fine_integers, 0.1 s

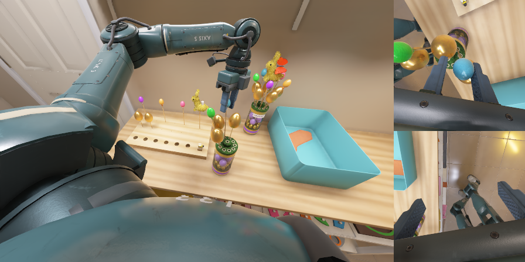R 409 -378 484, -1 0 -100, -70 -72 1, 110. L 467 195 325, -14 -2 -99, 98 -18 -14, 35. Base. Head 37 46. Camera 94 48 600, 56 42 -72, 60 -80 0
40931,-37762,48425,29058,-11810,-82,11000,46743,19488,32510,-23461,-19691,1918,3546,0,0,0,6466,8011

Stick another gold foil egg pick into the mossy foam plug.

40930,-37724,48418,29058,-11811,-79,11000,46821,19550,32711,-23481,-19703,1925,3546,-5,-6,0,6460,8011
